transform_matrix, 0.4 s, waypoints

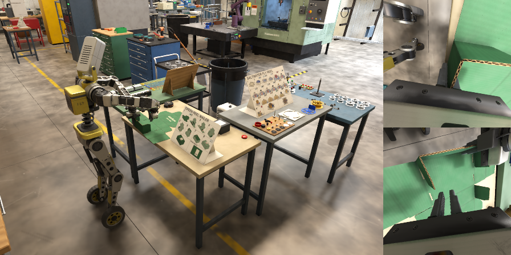R 440 -144 110, 4 50 -87, 6 86 50, 14. L 364 16 19, 0 -7 -100, 100 -7 0, 3. Base. Camera -506 -1920 1120, 54 69 -48, 79 -61 0
right matrix: -0.997 0.063 0.038 0.440 0.074 0.864 0.497 -0.144 -0.001 0.499 -0.867 0.110; gripper: 0.014
left matrix: 0.073 0.997 -0.001 0.364 0.995 -0.073 -0.066 0.016 -0.066 0.004 -0.998 0.019; gripper: 0.003
base: 0.000 0.000 0.000

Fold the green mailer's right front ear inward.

right matrix: -0.997 0.063 0.039 0.448 0.074 0.865 0.497 -0.153 -0.003 0.498 -0.867 0.136
left matrix: 0.071 0.997 -0.004 0.364 0.995 -0.072 -0.069 0.015 -0.069 0.001 -0.998 0.020; gripper: 0.000
